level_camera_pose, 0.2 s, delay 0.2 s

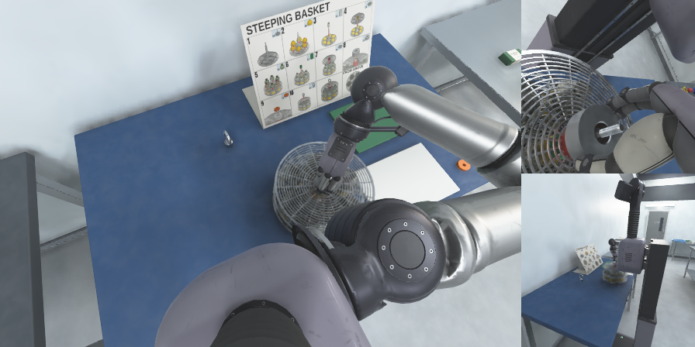R 152 466 186, 1 100 0, -50 0 -87, 47, tips 13 10 105, 20 70 105, 5 69 105, -8 36 47. Base. Head -24 67. Camera 645, 0 92 39, 100 0 0
R538617296501600500450500413047t500500500i500500500m500500500r500500500 B500500500 E500500

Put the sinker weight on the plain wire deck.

R538617296501600500450500413057t500494500i500506500m500506500
